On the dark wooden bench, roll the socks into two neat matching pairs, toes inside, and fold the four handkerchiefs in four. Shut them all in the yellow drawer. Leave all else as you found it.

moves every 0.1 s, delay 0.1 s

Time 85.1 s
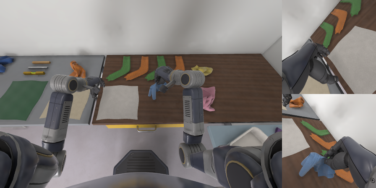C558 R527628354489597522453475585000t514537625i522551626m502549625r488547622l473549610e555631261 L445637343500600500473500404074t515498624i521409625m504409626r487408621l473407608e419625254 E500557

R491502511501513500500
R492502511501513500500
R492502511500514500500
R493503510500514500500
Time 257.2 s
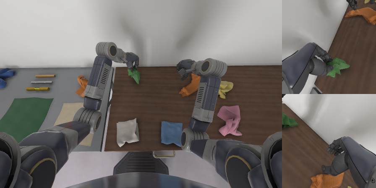C558 R558628362497599515481485597045t515517625i521577625m504577625r488577622l472579610e554628270 L490625373506600507432509427002t514463624i520445626m505446626r487452622l472451609e444617291 E500557

L499483496503495498500
L500482495503495498500
L500480493504494497500
L500479493504493497500
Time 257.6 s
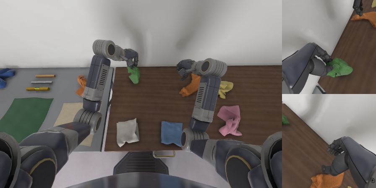C558 R558628362497599515481485597045t515517625i521577625m504577625r488577622l472579610e554628270 L490618371509599513439516423002t514463624i520445626m505445626r487452622l472451609e444618290 E500557

L499478492505493497500
L499477491505493497500
L500478490504491497500
L500479489504489497500
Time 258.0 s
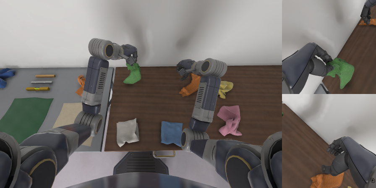C558 R558628362497599515481485597045t515517625i521577625m504577625r488577622l472579610e554628270 L490608368512597521449524417002t513462624i520445626m505445626r487452622l472451609e445619288 E500557

L500480487504488498500
L500481486504488499500
L501483485504488499500
L500484484504489499500
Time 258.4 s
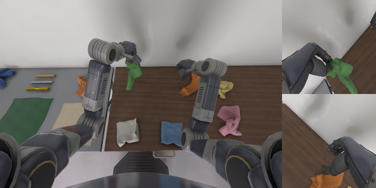C558 R558628362497599515481485597045t515517625i521577625m504577625r488577622l472579610e554628270 L490600363510595529466531411002t513462624i520445626m505445626r487452622l472451609e448620287 E500557

L500486483503490499500
L500488484503491500500
L501490485502492500500
L500491487502493499500
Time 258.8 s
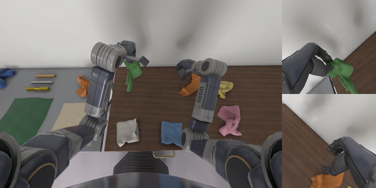C558 R558628362497599515481485597045t515517625i521577625m504577625r488577622l472579610e554628270 L490594356507594534479535409002t513462624i520445626m505445626r487452622l472451609e450621286 E500557

L500491488502494499500
L500493488502494500500
L500494489502495500500
L500495491501496500500
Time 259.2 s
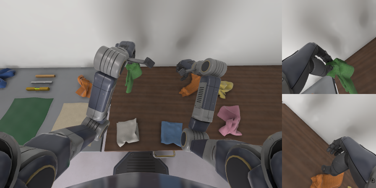C558 R558628362497599515481485597045t515517625i521577625m504577625r488577622l472579610e554628270 L490591352505592538488538408002t513462624i520445626m505444626r487452622l472451609e452621286 E500557

L500497495500497500500
hold
hold
hold
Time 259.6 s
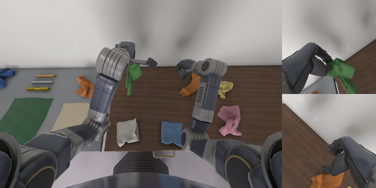C558 R558628362497599515481485597045t515517625i521577625m504577625r488577622l472579610e554628271 L490591351504592538490538408002t512462624i520445626m505444626r487452622l472451609e453620286 E500557

hold
hold
hold
B494494500
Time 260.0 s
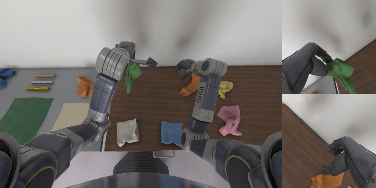C558 R558628362497599515481485597045t515517625i521577625m504577625r488577622l472579610e554628271 L490591351504592538490538408002t512462624i520445626m505444626r487452622l472451609e453620286 E500557

B483485500
L502498496501500500500 B472474500
B464467500
B460463500
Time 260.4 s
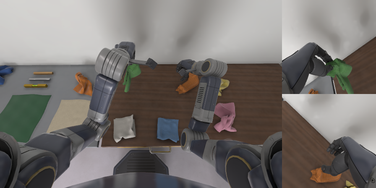C557 R561627360497599515479485597045t515517625i521577625m504577625r488577622l472579610e559627267 L493590347504592539492539408002t512462624i520445626m505444626r487452622l472451609e458619281 E500557

B460464500
B465468500
B474476500
B485486500
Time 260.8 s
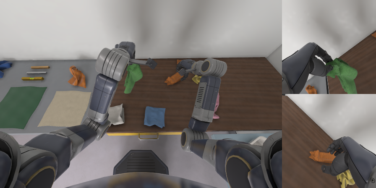C557 R560625362496599515479484597045t515517625i521577625m504577625r488577622l472579610e556626271 L492588350503592539491539408002t512462624i520445626m505444626r487452622l472451609e455618285 E500557

L496501502
hold
hold
hold
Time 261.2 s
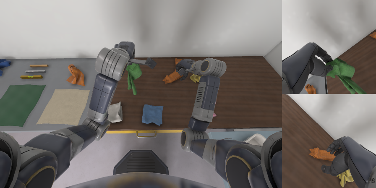C558 R561631364497599515479485597045t515517625i521577625m504577625r488577622l472579610e559631272 L493594352503592538491538408002t512462624i520445626m505444626r487452622l472451609e457623285 E500557

hold
hold
hold
hold
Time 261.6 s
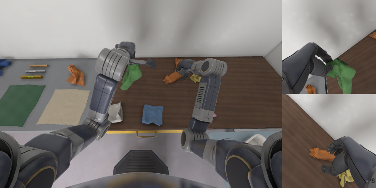C556 R559622374496599515478485596045t515517625i521577625m504577625r488577622l472579610e558622282 L492585360502592539493539408002t512462624i520445626m505444626r487452622l472451609e456615294 E500557

hold
hold
hold
hold
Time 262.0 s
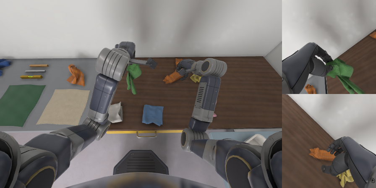C556 R559622374496599515477485596045t515517625i521577625m504577625r488577622l472579610e558622282 L491585360503592539493539408002t512462624i520445626m505444626r487452622l472451609e456615294 E500557

hold
hold
hold
hold
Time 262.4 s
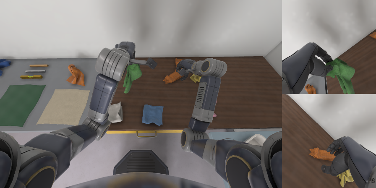C556 R559622374496599515477485596045t515517625i521577625m504577625r488577622l472579610e558622282 L491585360503592539493539408002t512462624i520445626m505444626r487452622l472451609e456615294 E500557

hold
hold
hold
hold
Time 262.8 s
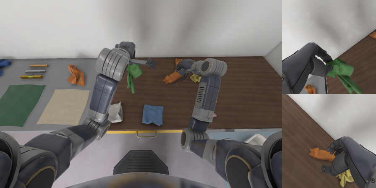C556 R559622374496599515477485596045t515517625i521577625m504577625r488577622l472579610e558622282 L491585360503592539493539408002t512462624i520445626m505444626r487452622l472451609e456615294 E500557

hold
hold
hold
hold
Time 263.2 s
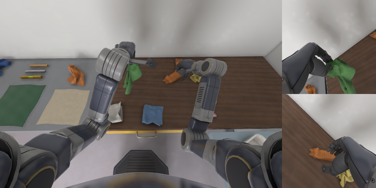C556 R559622374496599515477485596045t515517625i521577625m504577625r488577622l472579610e558622282 L491585360503592539493539408002t512462624i520445626m505444626r487452622l472451609e456615294 E500557

hold
hold
hold
hold
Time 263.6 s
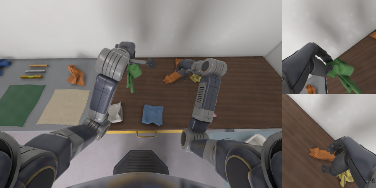C556 R559622374496599515477485596045t515517625i521577625m504577625r488577622l472579610e558622282 L491585360503592539493539408002t512462624i520445626m505444626r487452622l472451609e456615294 E500557

hold
hold
hold
hold
